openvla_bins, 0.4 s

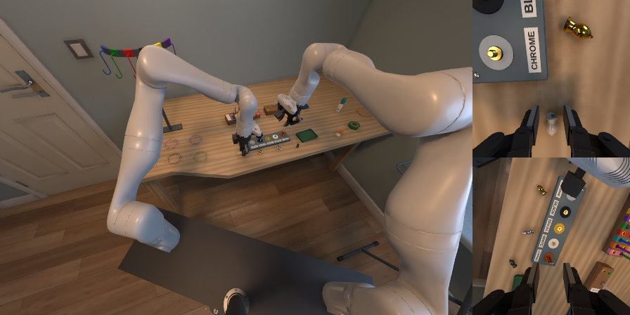R 224 -174 763, -8 38 92, -59 -76 26, 30. L 35 -38 882, -1 59 81, 25 78 -57, 30. Camera 717, 0 -59 -81

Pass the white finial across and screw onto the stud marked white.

128 128 128 128 128 128 89 129 129 130 128 128 128 90
